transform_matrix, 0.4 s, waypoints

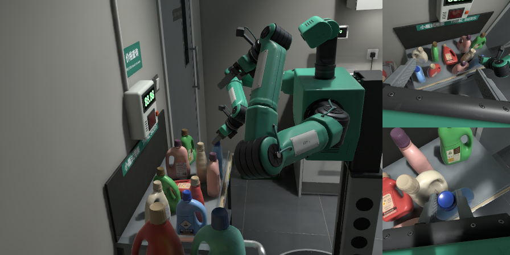R 497 -146 1010, 61 -25 -75, -39 -92 0, 33. L 390 230 1407, 66 -34 -67, -47 -89 -1, 110. Base. Camera 308 1362 1716, 18 -91 -38, -98 -17 -7
right matrix: 0.691 -0.389 0.610 0.497 -0.294 -0.921 -0.254 -0.146 0.661 -0.004 -0.751 1.010; gripper: 0.033
left matrix: 0.593 -0.465 0.658 0.390 -0.316 -0.885 -0.341 0.230 0.741 -0.006 -0.672 1.407; gripper: 0.110
base: 0.000 0.000 0.000

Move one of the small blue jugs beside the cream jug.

right matrix: 0.692 -0.389 0.608 0.496 -0.293 -0.921 -0.255 -0.146 0.660 -0.002 -0.752 1.011; gripper: 0.047
left matrix: 0.593 -0.465 0.657 0.390 -0.317 -0.885 -0.340 0.230 0.740 -0.007 -0.673 1.407
